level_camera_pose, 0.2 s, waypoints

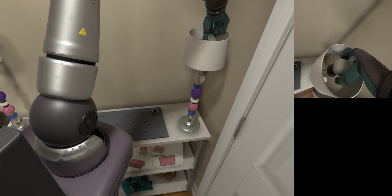R 240 267 676, -1 100 -2, 53 2 85, 68, tips 15 6 125, 24 88 126, 6 88 125, -10 41 66, -22 39 59. Base. Camera 765, 0 64 77, 100 0 0
R560567419499600498553502585068t500500500i500500500m500500500r500500500l500500500 B500500500

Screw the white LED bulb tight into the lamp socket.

R560566420500600500494500600068t500499500i500501500m500501500l500500499
